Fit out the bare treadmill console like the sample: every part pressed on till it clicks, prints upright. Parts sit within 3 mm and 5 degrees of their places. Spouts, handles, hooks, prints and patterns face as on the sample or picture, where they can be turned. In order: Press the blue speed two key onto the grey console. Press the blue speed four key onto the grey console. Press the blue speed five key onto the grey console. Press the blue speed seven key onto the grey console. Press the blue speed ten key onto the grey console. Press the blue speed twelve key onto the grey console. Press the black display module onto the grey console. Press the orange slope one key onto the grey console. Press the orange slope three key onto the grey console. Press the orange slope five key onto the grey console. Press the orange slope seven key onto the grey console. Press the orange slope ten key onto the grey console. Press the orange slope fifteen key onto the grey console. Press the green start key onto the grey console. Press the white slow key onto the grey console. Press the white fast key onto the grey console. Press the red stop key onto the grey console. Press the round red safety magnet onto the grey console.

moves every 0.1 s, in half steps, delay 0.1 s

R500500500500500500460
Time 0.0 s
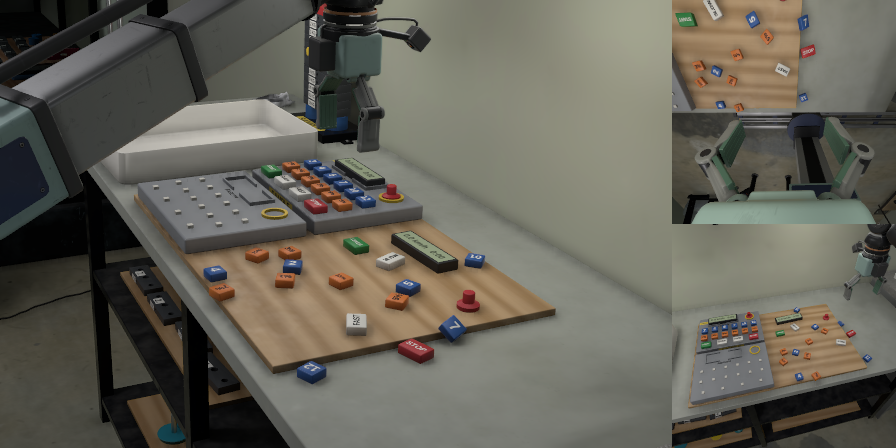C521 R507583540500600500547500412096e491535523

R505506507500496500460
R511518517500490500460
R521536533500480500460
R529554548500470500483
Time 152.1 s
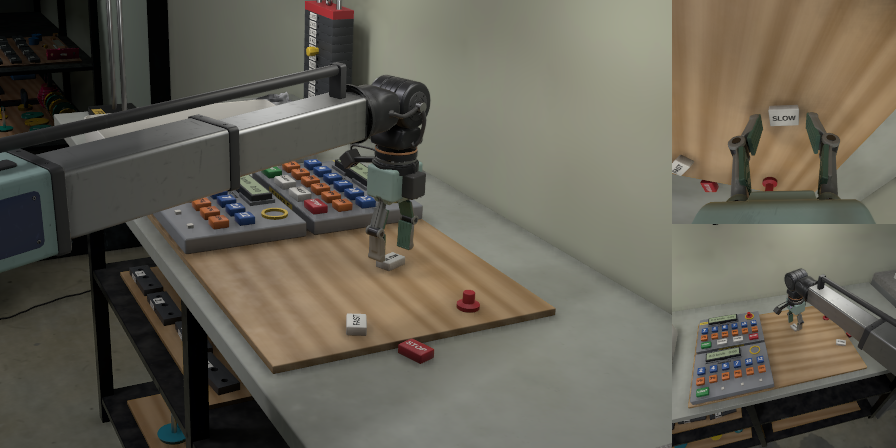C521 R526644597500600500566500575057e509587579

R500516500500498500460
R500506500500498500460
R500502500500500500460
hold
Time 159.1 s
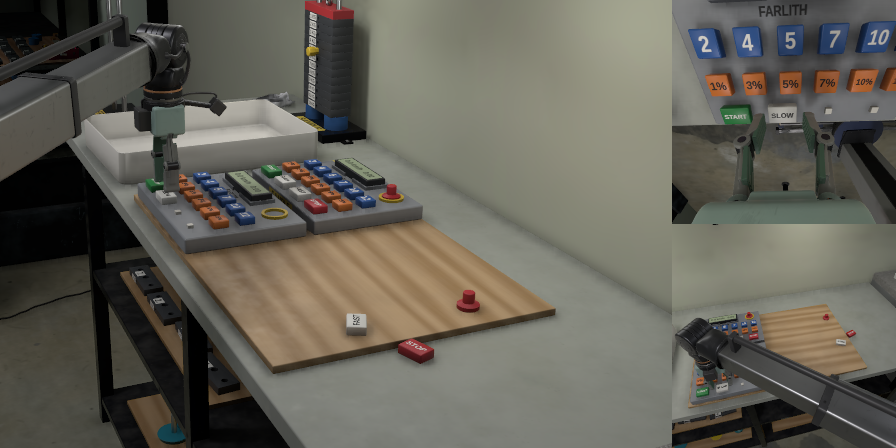C521 R434632642500600500547500411043e427577619

R568498411500474500500
R582500395500468500500
R585500389500466500500
R587500388500466500500
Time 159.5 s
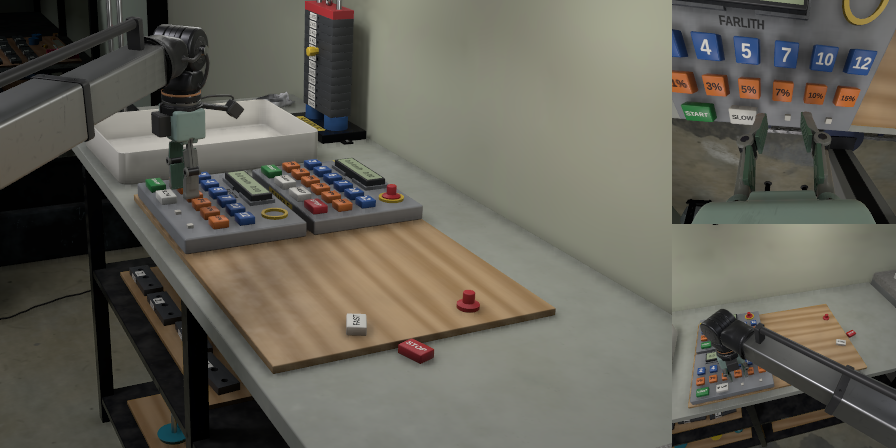C521 R445632628500600500559500419043e437577605

R586500386500466500500
R586500386500466500500
R586500386500464498500
R588500386500464498500
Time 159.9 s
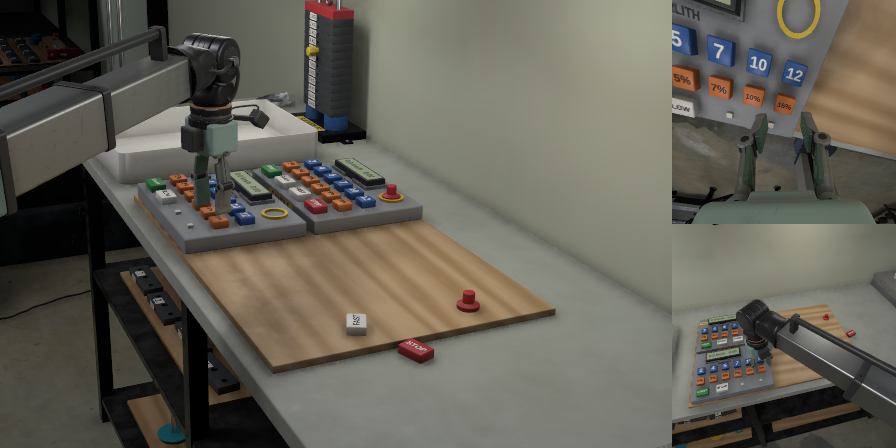C521 R461632609500600501575501433043e448577588

R588500386500466498500
R588500386500466500500
R587500388498466500500
R587498388498464500500
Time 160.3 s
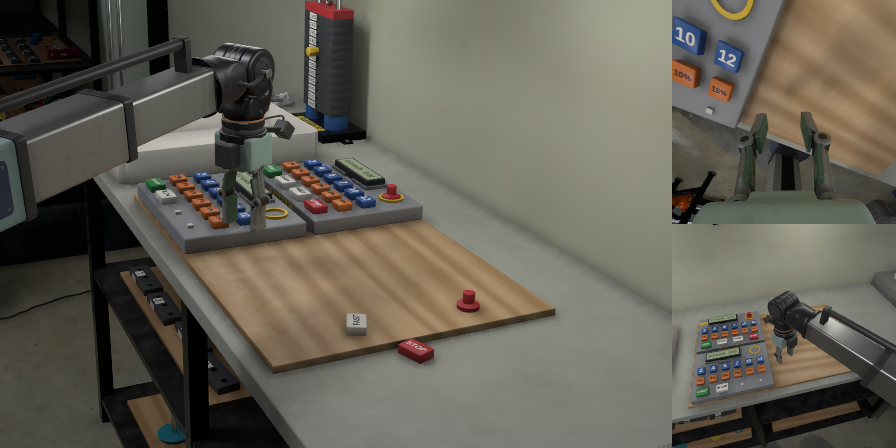C521 R475632591500600501586501449043e460577571

R587500388498464498500
R586500386500466498500
R586500386500466500500
R586500386500466500500
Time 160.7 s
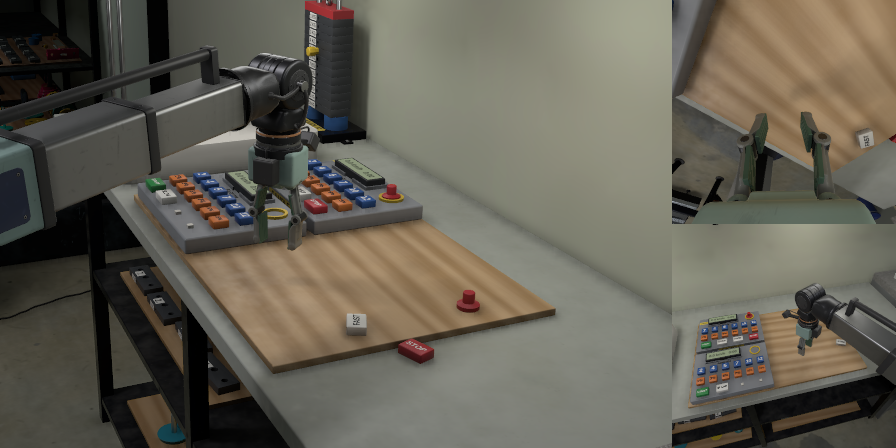C521 R489632573500600500594500466043e472577556

R586500386500466500500
R586502386500466498500
R585506389500466498500
R580518395498466498500
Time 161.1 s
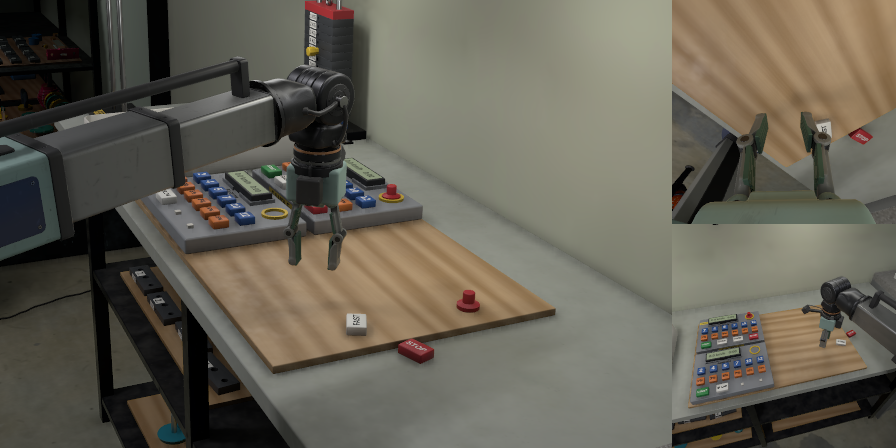C521 R503632556500600501599500484043e483577540

R572532409498470500500
R554538429498476500500
R539538450500482500500
R522526471
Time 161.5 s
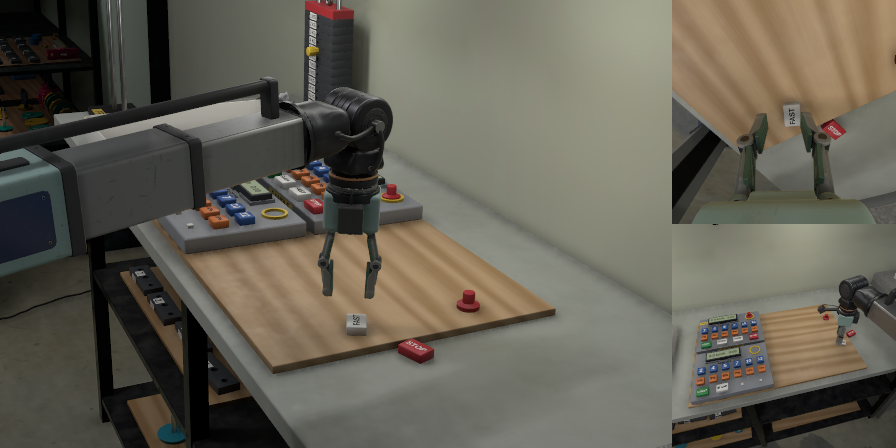C521 R511638545499600500600501497043e492582529

hold
hold
hold
hold
R500514500
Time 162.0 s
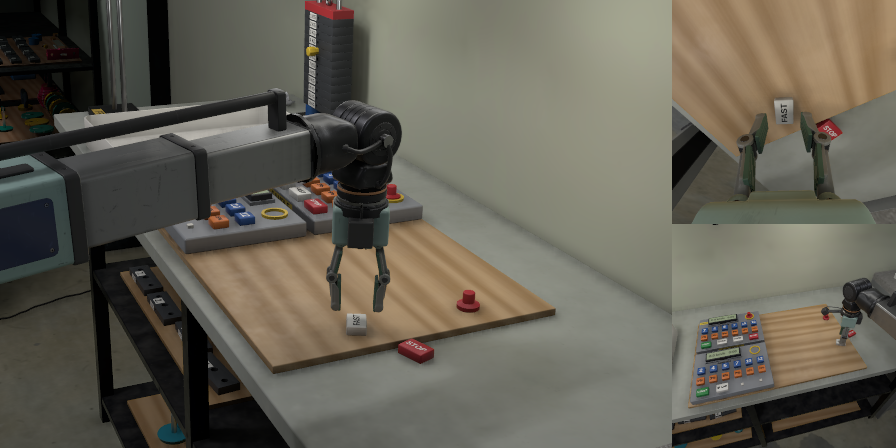C521 R512639544500600500600500499043e493583528

R500528498
R500538498
R500540498
R500528500
